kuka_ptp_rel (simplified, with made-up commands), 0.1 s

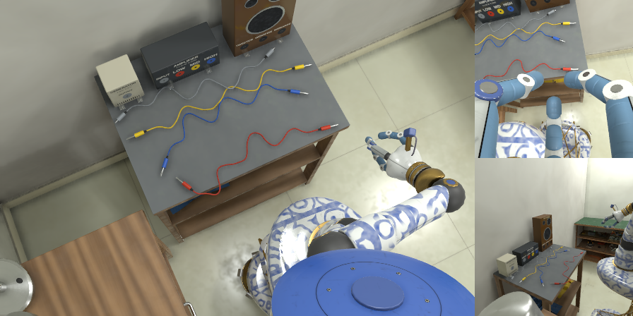R joints 78 -28 -8 142 50 77 23, 258 -153 314, 78 13 -61, -31 -77 -56, 27, tips 0 -21 147, 18 11 146, -18 11 146. Torso joints 552. Base. Camera -1 332 1570, 27 -11 -96, -36 -93 0

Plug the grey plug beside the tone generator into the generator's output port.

PTP_REL {A1 -4.90, A2 1.63, A3 3.84, A4 -1.51, A5 -6.30, A6 -1.98, A7 8.59}
GRIP(26.4)
SET_torso({t1 -0.9})
